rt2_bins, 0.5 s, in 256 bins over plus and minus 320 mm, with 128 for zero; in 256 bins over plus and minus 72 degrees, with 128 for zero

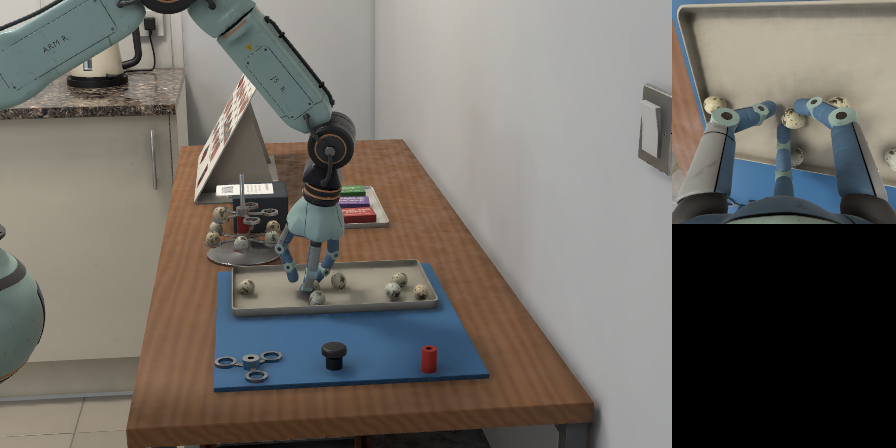R 477 -167 36, -7 24 -97, 53 -82 -24, 26, tips 0 -19 146, 19 10 147, -20 11 147. Base. Camera -391 -1524 637, 54 79 -30, 82 -57 -1

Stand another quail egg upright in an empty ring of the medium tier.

0 128 128 131 128 128 128 240 128 129 128 125 127 127 131 126 127 128 128 128
